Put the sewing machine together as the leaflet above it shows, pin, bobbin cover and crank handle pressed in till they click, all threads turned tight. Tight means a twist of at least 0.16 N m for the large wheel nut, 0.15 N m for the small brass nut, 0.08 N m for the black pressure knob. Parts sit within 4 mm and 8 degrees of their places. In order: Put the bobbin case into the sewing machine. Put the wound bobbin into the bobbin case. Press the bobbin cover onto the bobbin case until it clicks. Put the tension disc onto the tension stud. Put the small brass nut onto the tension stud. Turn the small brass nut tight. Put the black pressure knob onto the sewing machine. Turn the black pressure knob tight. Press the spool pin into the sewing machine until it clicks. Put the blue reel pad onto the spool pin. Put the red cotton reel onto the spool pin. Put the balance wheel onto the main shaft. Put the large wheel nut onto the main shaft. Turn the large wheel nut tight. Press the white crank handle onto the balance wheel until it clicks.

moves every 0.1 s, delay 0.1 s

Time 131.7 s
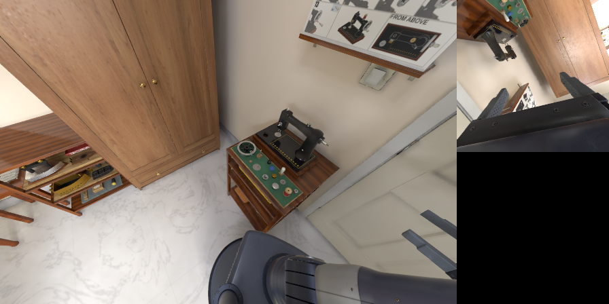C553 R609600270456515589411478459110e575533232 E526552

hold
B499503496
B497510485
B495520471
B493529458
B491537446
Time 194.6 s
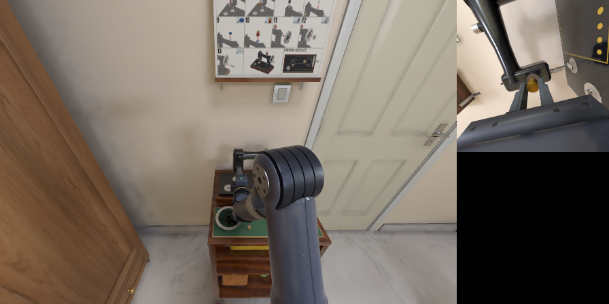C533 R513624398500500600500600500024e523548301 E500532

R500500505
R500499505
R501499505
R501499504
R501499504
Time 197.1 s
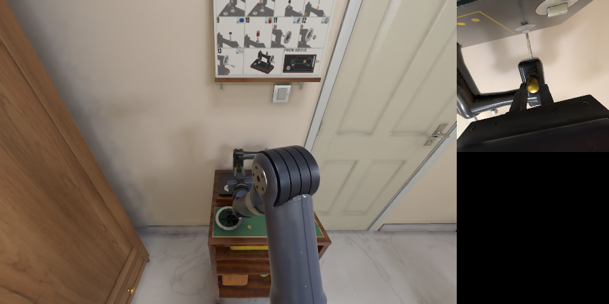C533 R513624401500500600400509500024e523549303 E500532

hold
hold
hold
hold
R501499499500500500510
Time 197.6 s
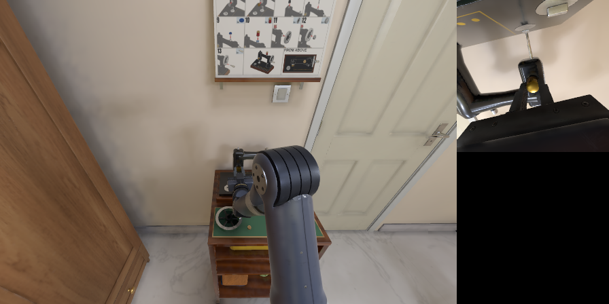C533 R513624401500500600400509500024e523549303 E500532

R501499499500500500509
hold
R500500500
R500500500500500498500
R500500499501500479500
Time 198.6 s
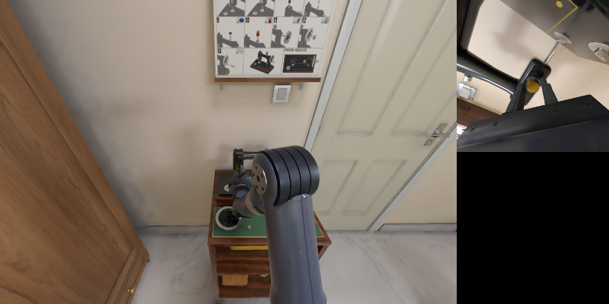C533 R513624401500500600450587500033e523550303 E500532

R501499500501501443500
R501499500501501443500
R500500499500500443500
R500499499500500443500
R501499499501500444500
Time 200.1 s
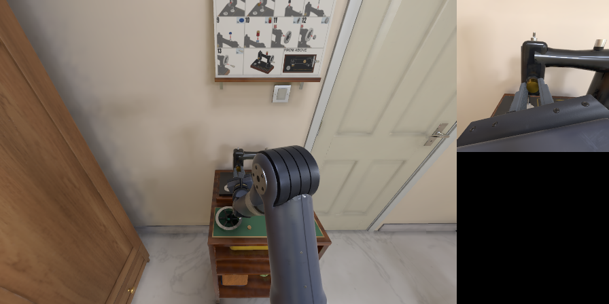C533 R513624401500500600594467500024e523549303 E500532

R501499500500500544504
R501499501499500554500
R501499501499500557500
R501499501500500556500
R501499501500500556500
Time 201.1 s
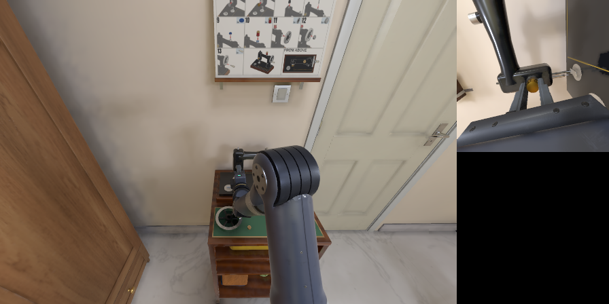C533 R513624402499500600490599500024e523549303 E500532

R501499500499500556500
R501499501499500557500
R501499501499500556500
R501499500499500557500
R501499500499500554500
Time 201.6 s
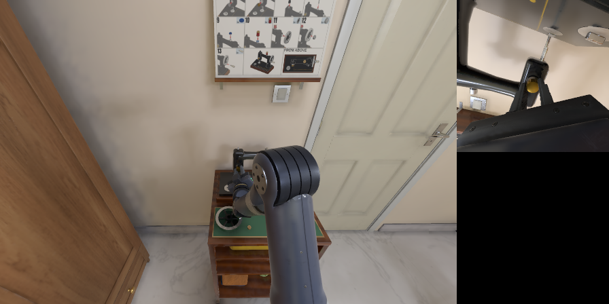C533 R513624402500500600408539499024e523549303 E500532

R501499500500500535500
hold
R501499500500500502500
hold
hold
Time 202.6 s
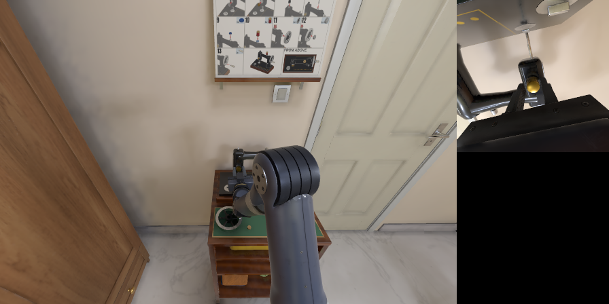C533 R513624402500500600400509500034e523550303 E500532

R500500499501500470500
R500500498501500452500
R501499498501501444500
R501499499501501443500
R501499500501500444500
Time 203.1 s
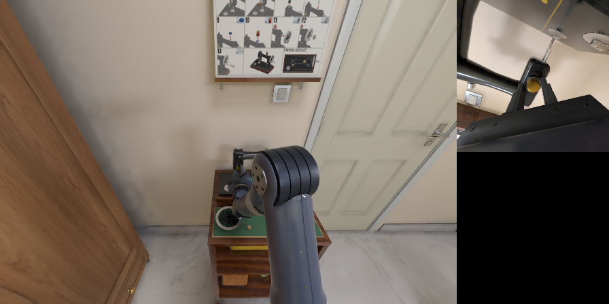C533 R513624401500500600440580500033e523550303 E500532

R500499500501500444500
R501499499501500443500
R500500499500500443500
R501500499500501444500
R501499499501500444500
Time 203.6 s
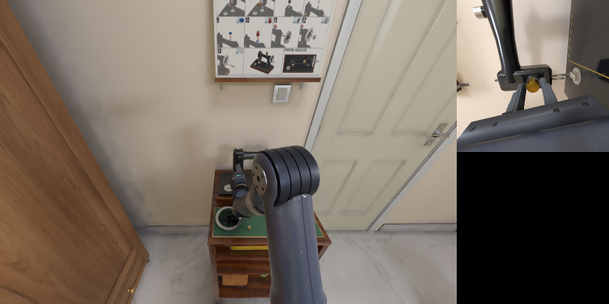C533 R513624401500500600540592500033e523549303 E500532

R501499499501500443500
R501499500501500443500
R500500500501500443500
R500500499501500443500
R500499499501501444500
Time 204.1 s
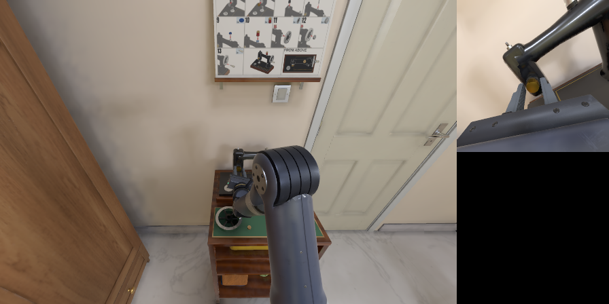C533 R513624401499500600600509501033e523550303 E500532

R501499499501501453487
R501499500500500474500
hold
hold
R501499500500500509500
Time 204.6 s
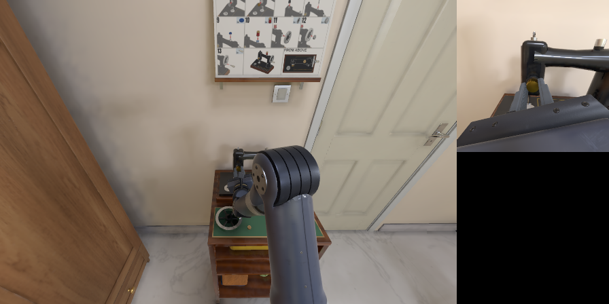C533 R513624401500500600594465500023e523549303 E500532

R501499500500500531494
R501499501500500549500
R501499501500500555500
R501499501499500557500
R501499501499500558500
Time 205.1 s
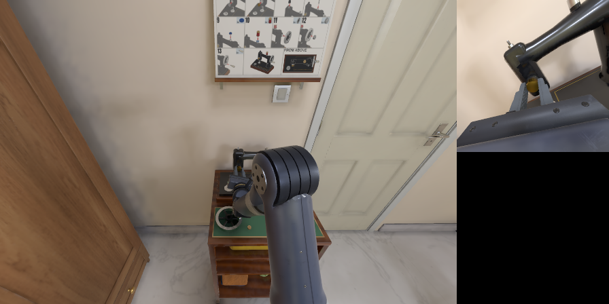C533 R513624402500500600589546500023e523550303 E500532

R501499501500500557500
R501499501500500556500
R501499501499500556500
R501499501499500557500
R501499501500500557500
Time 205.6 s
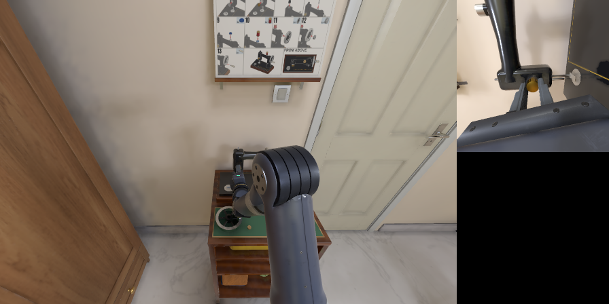C533 R512624402500500600502600500023e523549303 E500532

R501499501500500556500
R501499501500500557500
R501499501500500556500
R501499501499500557500
R501500501499500557500
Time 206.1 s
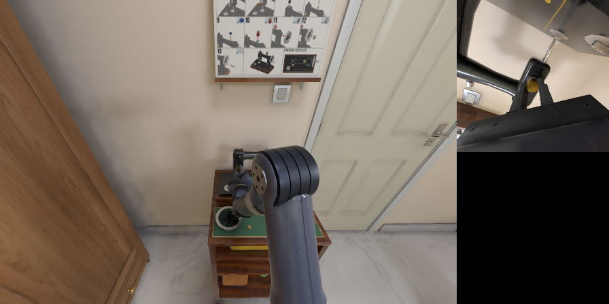C533 R512624402500500600414550500023e523549303 E500532

R501500501500500547500
R501500501500500526500
hold
hold
hold
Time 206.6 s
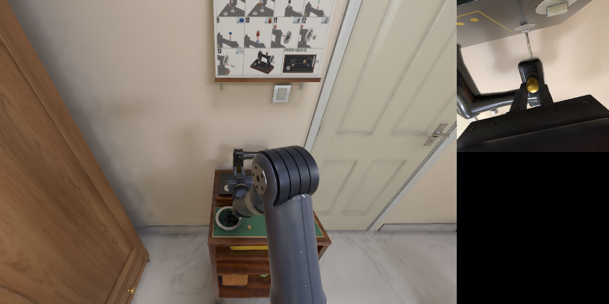C533 R513624402500500600400509500023e523550303 E500532

R501500500500500500500
hold
hold
hold
hold
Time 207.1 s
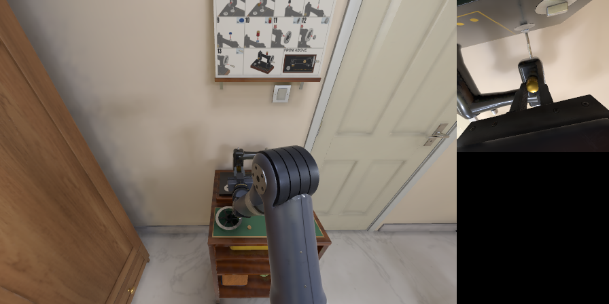C533 R513624402500500600400508500023e523550303 E500532

hold
hold
hold
R501499500500500500510
hold
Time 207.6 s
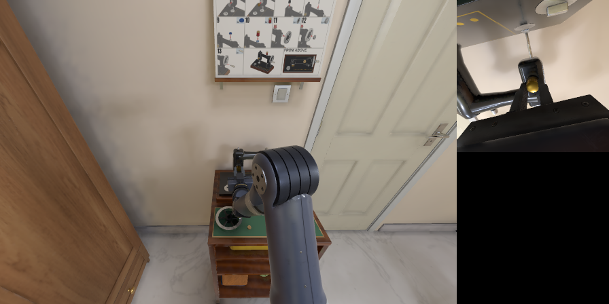C533 R513624402500500600400509500025e523550303 E500532

hold
hold
R500500499500500499500
R500500499500500481500
R500500499500500458500
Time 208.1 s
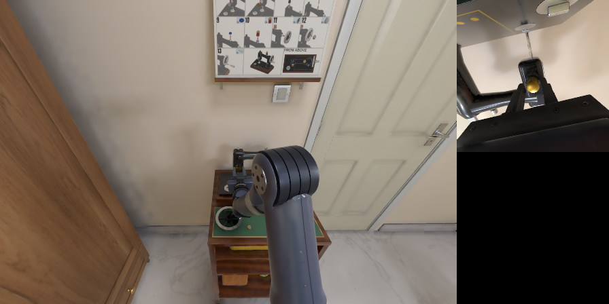C533 R513624402500500600402520500033e523550303 E500532

R501499499501500446500
R501499499501500443500
R501499499501500443500
R500499499501500444500
R501499499501500444500
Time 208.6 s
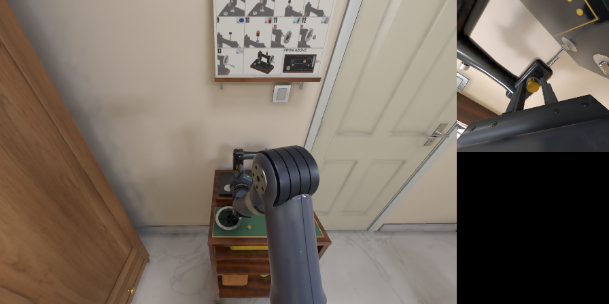C533 R513624402500500600467595500033e523550303 E500532

R501500500501500443500
R501500500501500443500
R500499499501501444500
R500499499501501444500
R500499499500500444500
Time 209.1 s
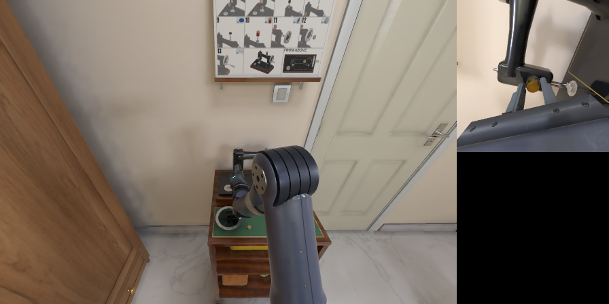C533 R512624402500500600567574500033e523550303 E500532

R501499500500500444500
R501499499501500444500
R501500499501500444500
R501500499501500445486
R501499500501500462500
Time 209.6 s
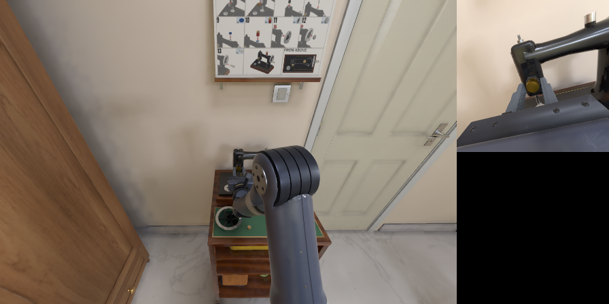C533 R513624402499500600598479501028e523550303 E500532

hold
R501499500500501498500
R501499500500501502500
R501499500500500519493
R501499500500500542504
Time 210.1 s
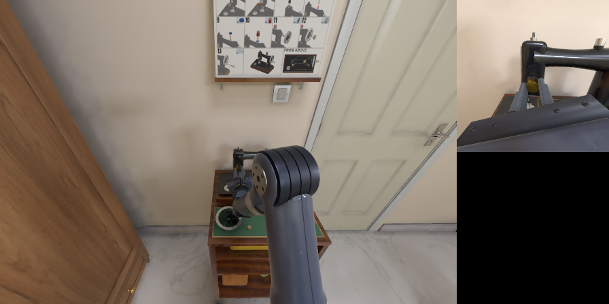C533 R513624402500500600597476500024e523549303 E500532

R501499500500500554500
R501499500499500556500
R501499500499500556500
R501499500500500557500
R501499500500500558500
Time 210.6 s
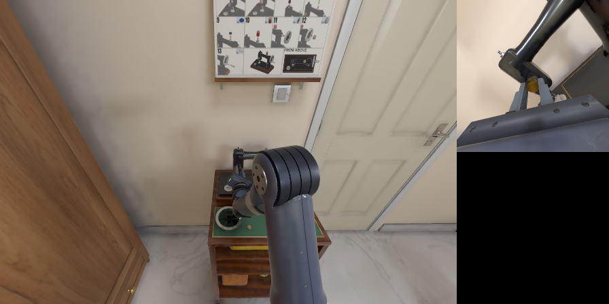C533 R513624402500500600569572500024e523550303 E500532

R501499500500500556500
R501499500499499557500
R501499500499499556500
R501499500500500557500
R501499500500501556500
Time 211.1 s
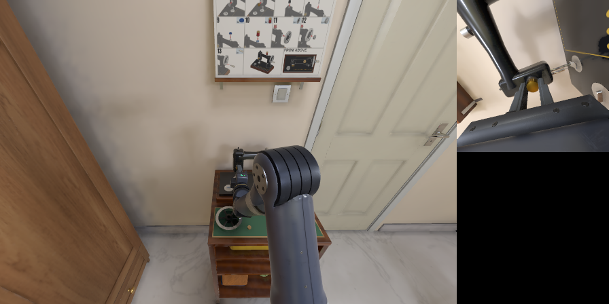C533 R513624402499500600471596500024e523550303 E500532

R501499500499500556500
R501499500499500557500
R501499500499500558500
R501499500500500555500
R501499500500500538500
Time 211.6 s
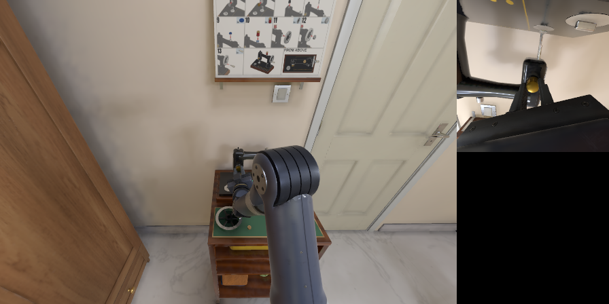C533 R513624402500500600402522500024e523550303 E500532

R501499500500500515500
hold
hold
hold
R501499500500500500510
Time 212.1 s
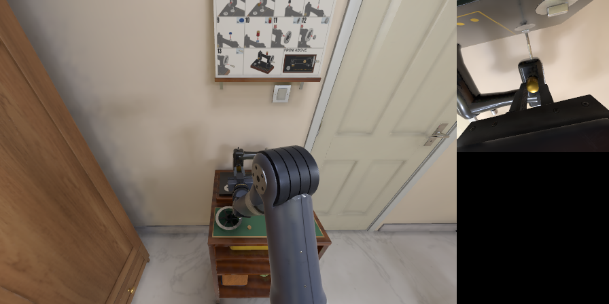C533 R513624402500500600400509500024e523550303 E500532

R501499500500500500509
hold
hold
R500500499500500493500
R500500499500500472500
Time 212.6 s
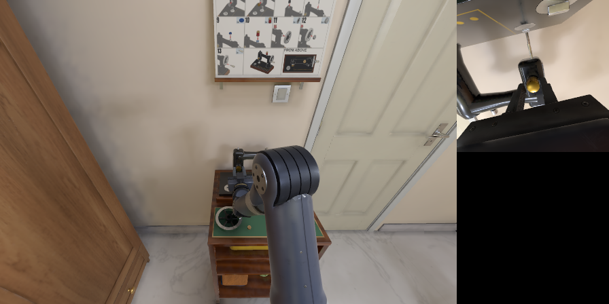C533 R513624402500500600401513500033e523550303 E500532

R500500499501500453500
R501499499501500444500
R501499499501500443500
R501499499501500443500
R501500499501500444500
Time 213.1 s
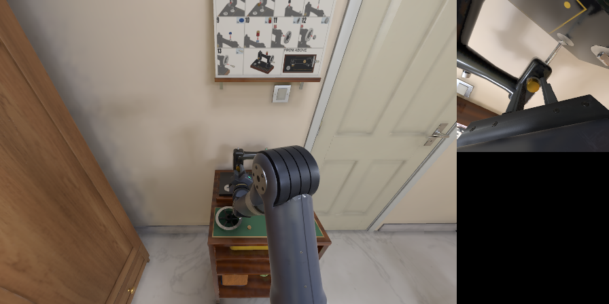C533 R513624402500500600456590500033e523550303 E500532

R501500500501500444500
R500499500501501443500
R500499499501501443500
R500499499501500444500
R501499499500500443500
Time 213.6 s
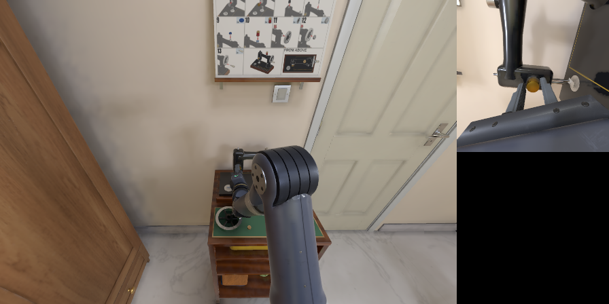C533 R512624402500500600557582500033e523550303 E500532

R501499499501500444500
R501499499501500444500
R501500500501501444500
R500499500501501444500
R500500499500500450486
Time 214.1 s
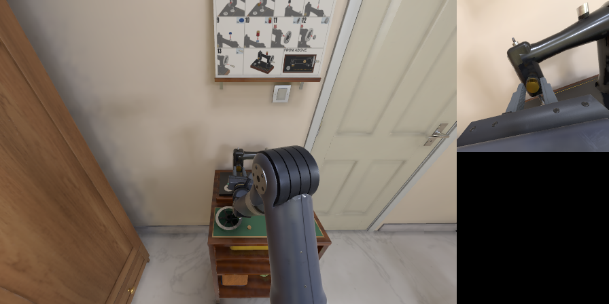C533 R513624402500500600600490500033e523550303 E500532

R501499499500500472500
hold
hold
R501499500500500507500
R501499500500500528493
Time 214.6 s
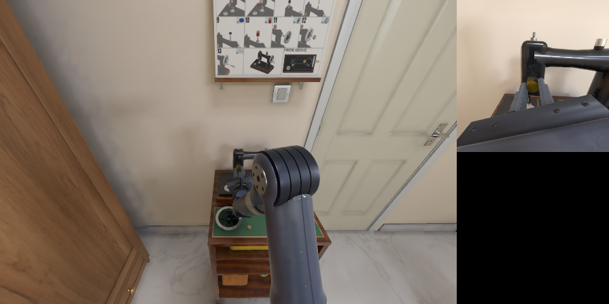C533 R513624402500500600595469500024e523549303 E500532

R501499500500500548504
R501499500500500556500
R501499500499500556500
R501499500499500556500
R501499500500500556500
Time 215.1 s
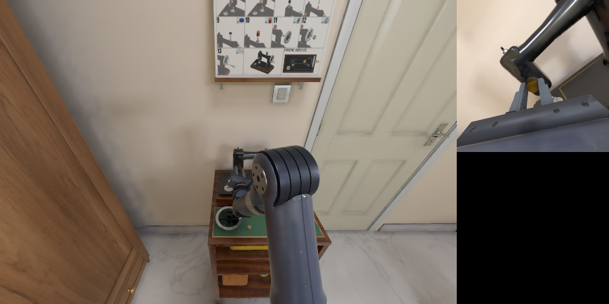C533 R513624402500500600578562500024e523549303 E500532

R501499500500500557500
R501499500499500556500
R501499500499500557500
R501499500500500557500
R501499500500500557500
